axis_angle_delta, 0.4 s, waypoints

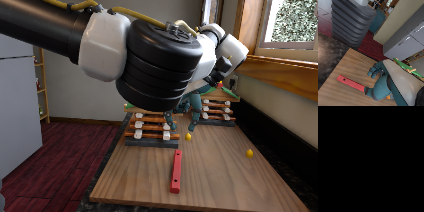R 330 -522 158, -6 -4 -100, 0 100 -4, 32, tips 15 23 124, 24 70 125, 6 70 126, -10 40 66, -21 39 60. Base. Camera -210 -561 366, 94 19 -28, 21 -97 6

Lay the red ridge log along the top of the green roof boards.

position: 0.1 0.3 -12.8; rotation: 0.49 -0.51 0.71 7.3; gripper: 3.2; thumb: 0.0 0.0 0.0; index: 0.0 0.0 0.0; middle: 0.0 0.0 0.0; ring: -0.1 0.0 0.0; little: 0.0 0.0 0.1
base: 0.0 0.0 0.0
